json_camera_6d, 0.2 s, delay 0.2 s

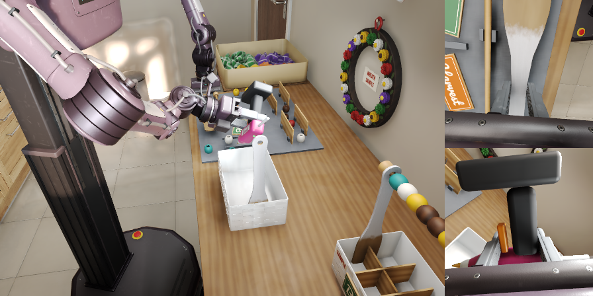R 92 -68 859, 93 22 28, 34 -29 -90, 50. L -62 -167 1303, 4 82 56, -99 12 -10, 24. Base. Camera 656, -5 -82 -57
{"right": {"position": [0.092, -0.068, 0.859], "rotation": [0.113, -0.933, 0.342, 0.340, -0.287, -0.895], "gripper": 0.050}, "left": {"position": [-0.062, -0.167, 1.303], "rotation": [0.149, 0.554, -0.819, -0.988, 0.116, -0.101], "gripper": 0.024}, "base": [0.000, 0.000, 0.000]}

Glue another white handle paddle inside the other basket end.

{"right": {"position": [0.092, -0.066, 0.861], "rotation": [0.113, -0.934, 0.340, 0.340, -0.285, -0.896], "gripper": 0.047}, "left": {"position": [-0.028, -0.172, 1.235], "rotation": [0.482, 0.348, -0.804, -0.874, 0.125, -0.470], "gripper": 0.000}, "base": [0.000, 0.000, 0.000]}
